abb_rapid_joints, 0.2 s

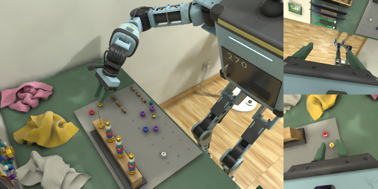R joints 88 56 -67 103 52 -70 -133, 605 -323 64, 52 0 -86, -1 -100 0, 34. L joints 23 128 29 119 134 -89 40, 356 325 352, 0 0 -100, 0 -100 0, 110. Torso joints 400. Base. Camera 821 311 743, -40 -57 -72, -82 57 0
T_ROB_R: MoveAbsJ [88.4,55.8,-67.0,102.6,52.0,-70.0,-132.7], vmax, fine, tool0;
T_ROB_R: g_MoveTo 33.7;
T_ROB_L: MoveAbsJ [23.4,128.1,28.6,118.9,133.9,-88.9,39.6], vmax, fine, tool0;
T_ROB_L: g_MoveTo 110.0;
Set_torso [399.9];
Set_base [0.0,0.0,0.0];

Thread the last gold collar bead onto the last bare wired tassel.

T_ROB_R: MoveAbsJ [88.1,55.9,-67.1,102.5,51.8,-69.4,-133.0], vmax, fine, tool0;
Set_base [0.0,-0.2,0.0];
